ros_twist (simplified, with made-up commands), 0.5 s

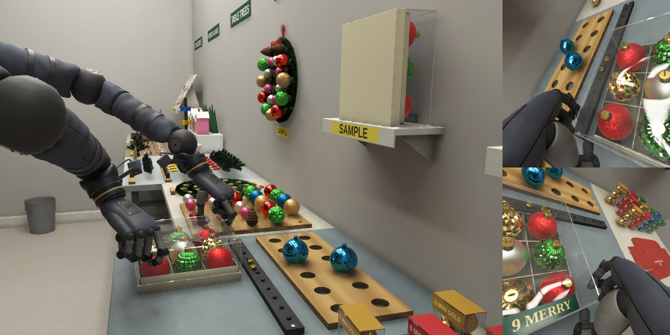R 479 -25 43, -2 2 -100, 79 -62 -3, 18, tips 15 24 106, 17 69 106, 7 45 61, -10 43 56, -22 42 51. L 644 188 45, -2 3 -100, -80 61 3, 18, tips 16 -24 105, 17 -70 108, 6 -46 62, -10 -43 56, -22 -42 51. Base. Camera 540 -840 377, 18 97 -18, 98 -19 0

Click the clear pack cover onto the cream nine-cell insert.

right_twist: {linear: {x: -0.001, y: -0.001, z: 0.023}, angular: {x: 0.00, y: 0.00, z: 0.00}}
right_gripper: {position: 0.003}
right_thumb: {thumb_x: 0.002, thumb_y: 0.003, thumb_z: -0.001}
right_index: {index_x: 0.002, index_y: -0.003, index_z: 0.000}
right_middle: {middle_x: 0.000, middle_y: 0.000, middle_z: 0.000}
right_ring: {ring_x: 0.000, ring_y: 0.000, ring_z: 0.000}
right_little: {little_x: 0.000, little_y: 0.000, little_z: 0.000}
left_twist: {linear: {x: 0.001, y: -0.001, z: 0.024}, angular: {x: 0.00, y: 0.00, z: 0.00}}
left_gripper: {position: 0.003}
left_thumb: {thumb_x: 0.000, thumb_y: 0.000, thumb_z: 0.000}
left_index: {index_x: 0.000, index_y: 0.000, index_z: 0.000}
left_middle: {middle_x: 0.000, middle_y: 0.000, middle_z: 0.000}
left_ring: {ring_x: 0.000, ring_y: 0.000, ring_z: 0.000}
left_little: {little_x: 0.000, little_y: 0.000, little_z: 0.000}
cmd_vel: {linear: {x: 0.000, y: 0.000}, angular: {z: 0.000}}
